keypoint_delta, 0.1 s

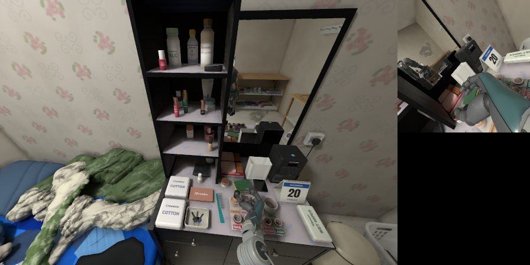R 193 548 336, -32 26 91, 95 3 32, 38, tips 15 21 124, 24 73 125, 6 73 125, -10 40 66, -22 39 60. Base. Head -15 34. Camera 978, 0 56 83, 100 0 0

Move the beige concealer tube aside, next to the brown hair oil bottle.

R446471531531492520545491503t500500500m500499500r500500501l501500500 B500500500
